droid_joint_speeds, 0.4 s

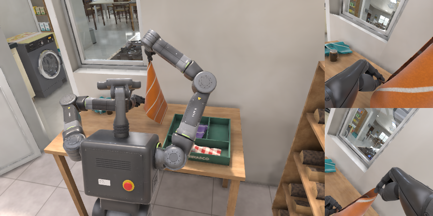R joints 155 20 -80 77 86 -84 47, 563 -20 1187, 33 9 -94, 91 25 34, 0, tips 8 51 119, 19 39 120, 7 45 63, -10 43 56, -22 42 51. L joints 119 36 -86 130 36 -86 156, 565 31 920, 55 -66 -51, -77 -64 -1, 0, tips 11 -48 123, 24 -47 125, 6 -43 67, -9 -40 60, -21 -40 54. Torso joints 91. Base. Camera -551 -347 1605, 82 21 -53, 20 -98 -6

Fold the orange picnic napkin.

[-0.07, 0.06, 0.04, -0.01, 0.05, 0.05, -0.20, 1.00, 0.000, 0.000, 0.000, 0.000, 0.000, 0.000, 0.000, 0.000, 0.000, 0.000, 0.000, 0.000, 0.000, 0.000, 0.000, 0.07, 0.24, 0.05, -0.02, 0.18, 0.28, -0.39, 1.00, 0.000, 0.000, 0.000, 0.000, 0.003, -0.003, 0.000, 0.000, -0.004, 0.000, -0.002, -0.005, -0.001, -0.002, -0.003, 0.000, 0.000, 0.000, 0.000]
